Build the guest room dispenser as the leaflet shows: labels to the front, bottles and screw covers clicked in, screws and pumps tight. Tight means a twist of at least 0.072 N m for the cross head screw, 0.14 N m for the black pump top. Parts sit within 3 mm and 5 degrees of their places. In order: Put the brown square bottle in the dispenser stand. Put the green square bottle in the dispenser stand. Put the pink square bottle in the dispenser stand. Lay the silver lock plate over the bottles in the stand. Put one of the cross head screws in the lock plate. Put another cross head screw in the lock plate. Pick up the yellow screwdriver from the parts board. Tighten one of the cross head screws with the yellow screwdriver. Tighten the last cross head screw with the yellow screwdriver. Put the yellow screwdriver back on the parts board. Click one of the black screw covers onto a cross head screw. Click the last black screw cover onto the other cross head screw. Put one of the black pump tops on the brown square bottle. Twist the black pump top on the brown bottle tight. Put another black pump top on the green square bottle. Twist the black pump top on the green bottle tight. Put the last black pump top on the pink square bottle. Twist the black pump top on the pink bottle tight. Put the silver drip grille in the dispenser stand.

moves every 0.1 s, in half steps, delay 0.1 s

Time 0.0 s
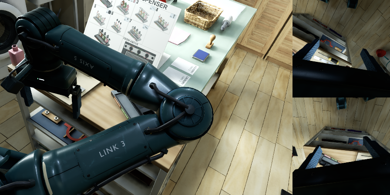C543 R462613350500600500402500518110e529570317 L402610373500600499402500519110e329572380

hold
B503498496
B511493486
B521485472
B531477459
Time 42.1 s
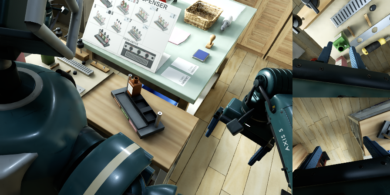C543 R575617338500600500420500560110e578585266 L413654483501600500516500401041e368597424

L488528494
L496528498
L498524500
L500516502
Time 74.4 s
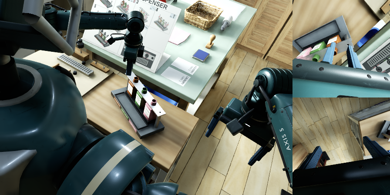C543 R575617338500600500420500560110e578583266 L506650446501600500503500600031e433601436

L435520586500424500500
L433526587498424500500
L433528589500424500500
L433532589500424500500
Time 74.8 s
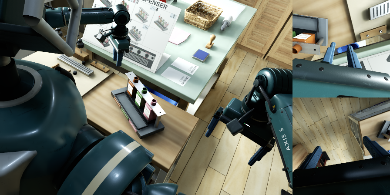C543 R575617338500600500420500560110e578584266 L491654464500600499449501586031e422603437

L437534582500428500500
L447542570500438500500
L460550554500452500500
L478554530500472500500e502512498
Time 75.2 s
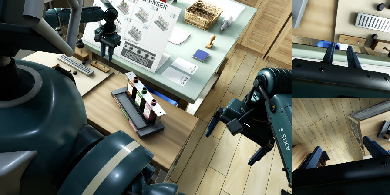C543 R575617338500600500420500560110e578584266 L479662480500600499415501553031e417606437

L490552514502488500500
L496540504
L498526502500500500500
L500512500
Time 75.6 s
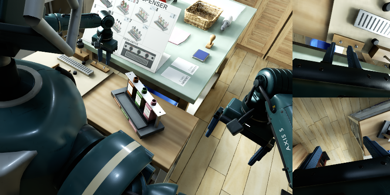C543 R575617338500600500420500560110e578584266 L477672483500600500411500545031e418609437

hold
hold
hold
L502502498
L502506498500500500492
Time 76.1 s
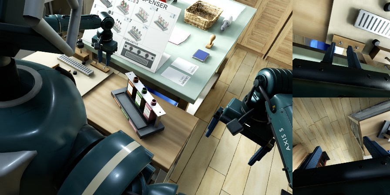C543 R575617338500600500420500560110e578584266 L477673483500600500411500545031e418609437

L502514496
L502518496500500500492
L502520498
L500518498
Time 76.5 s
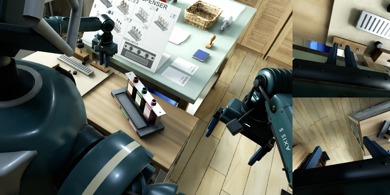C543 R575617338500600500420500560110e578584266 L477675482500600500411501545019e418611436

L500516500
L500510500
hold
hold
